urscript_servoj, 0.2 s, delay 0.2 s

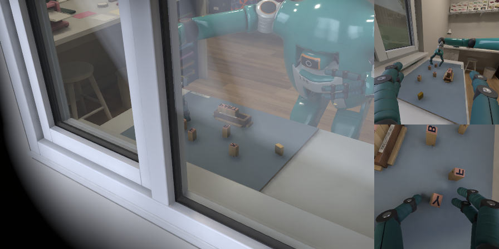R joints 92 70 -53 72 111 -78 2, 628 -258 803, 5 50 -86, 95 25 21, 64, tips 0 -39 146, 12 48 147, -12 37 147. L joints 38 62 14 121 -57 50 -133, 481 168 989, 33 -94 -7, -95 -32 -2, 126, tips 0 75 145, 12 -74 147, -12 -74 147. Torso joints 331. Camera 1596 551 1521, -67 -55 -50, -61 79 -5
servoj([1.6120, 1.2190, -0.9318, 1.2484, 1.9333, -1.3643, 0.0343]) # right
rq_move(125) # right
set_thumb([0.000, -0.039, 0.146]) # right
set_index([0.012, 0.048, 0.147]) # right
set_middle([-0.012, 0.037, 0.147]) # right
servoj([0.6577, 1.0778, 0.2487, 2.1199, -1.0026, 0.8719, -2.3224]) # left
rq_move(0) # left
set_thumb([0.000, 0.075, 0.145]) # left
set_index([0.012, -0.074, 0.147]) # left
set_middle([-0.012, -0.074, 0.147]) # left
set_torso([0.331])

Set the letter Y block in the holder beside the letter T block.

servoj([1.6564, 1.2457, -0.9671, 1.2655, 1.9612, -1.3627, 0.0645]) # right
rq_move(133) # right
set_index([0.012, 0.038, 0.147]) # right
set_middle([-0.012, 0.038, 0.147]) # right
servoj([0.6585, 1.0790, 0.2497, 2.1206, -1.0022, 0.8716, -2.3208]) # left
